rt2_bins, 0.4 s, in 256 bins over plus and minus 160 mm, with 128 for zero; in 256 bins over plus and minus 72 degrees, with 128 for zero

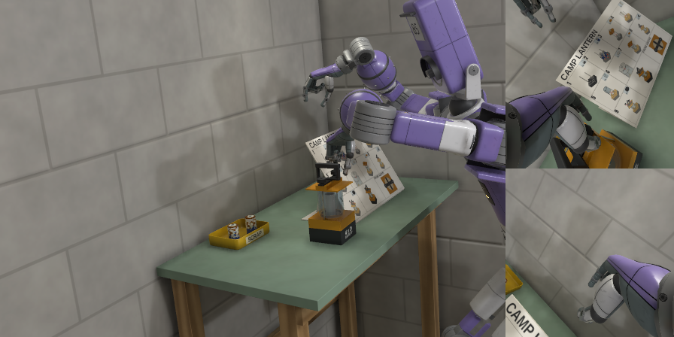R 465 -394 381, 32 -11 -94, 89 -30 34, 28, tips 16 17 124, 15 77 126, 6 44 74, -10 40 66. L 420 -151 197, 15 9 -98, -47 88 0, 21, tips 15 -22 124, 15 -71 125, 6 -43 74, -10 -40 66. Base. Camera 588 1597 643, 5 -97 -23, -99 -3 -11

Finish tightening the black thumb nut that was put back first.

0 128 128 128 128 128 128 181 128 128 128 128 128 128 128 128 128 128 128 128 128 128 142 128 128 128 200 128 128 128 128 128 128 128 128 128 128 128 128 128 128 128
